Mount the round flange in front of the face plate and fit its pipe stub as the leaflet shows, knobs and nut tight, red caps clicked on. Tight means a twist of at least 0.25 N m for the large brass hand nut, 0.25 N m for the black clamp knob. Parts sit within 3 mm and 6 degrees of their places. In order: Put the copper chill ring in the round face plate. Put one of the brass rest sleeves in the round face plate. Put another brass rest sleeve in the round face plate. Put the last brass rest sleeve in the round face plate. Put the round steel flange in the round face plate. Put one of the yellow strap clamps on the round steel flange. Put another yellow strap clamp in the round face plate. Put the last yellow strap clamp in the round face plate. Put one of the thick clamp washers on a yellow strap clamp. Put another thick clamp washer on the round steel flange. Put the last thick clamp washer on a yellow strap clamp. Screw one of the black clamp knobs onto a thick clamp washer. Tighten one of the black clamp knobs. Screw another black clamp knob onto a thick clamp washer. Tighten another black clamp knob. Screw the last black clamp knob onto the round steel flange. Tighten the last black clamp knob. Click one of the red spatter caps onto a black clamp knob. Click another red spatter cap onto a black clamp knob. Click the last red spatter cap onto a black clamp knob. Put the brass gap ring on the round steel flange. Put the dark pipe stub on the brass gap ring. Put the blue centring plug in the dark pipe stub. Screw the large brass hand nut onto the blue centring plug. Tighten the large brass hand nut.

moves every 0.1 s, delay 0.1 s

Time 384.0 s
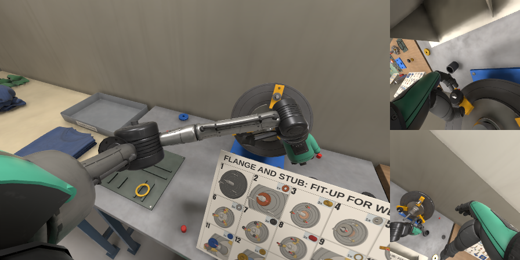C540 R584493317500600500543500591096t515488623i521606624m504606625r487607622l472604602e606497236 L575596344536549579458433561049t515486625i524421625m507422625r490460566l479461559e469567317 E526539

L500500500
Lt500494500i499505501m500505501
L500500500501501501500t500489500i499511501m500511501
L500500500502503504500t500495500i500506500m500505500
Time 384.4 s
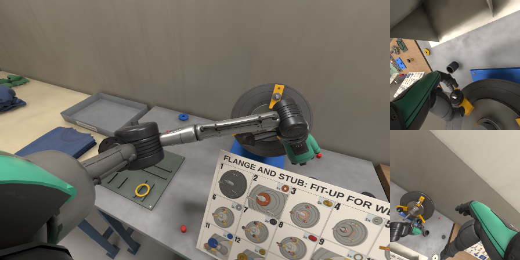C540 R584493317500600500543500591096t515488623i521606624m504606625r487607622l472604602e606497236 L575596344536550579458433561043t515482625i524424626m507424626r490460566l479461559e469567317 E526539

L500499500504506509500t500492499i500504499m499503499r500500499
L500499500509512520500t501485496i499505498m499506497r500500497l500500498
L500500500515521533500t501478494i499509498m499510496
L501499499519527542500t500483495i499506498m500508497r500500497l501500497
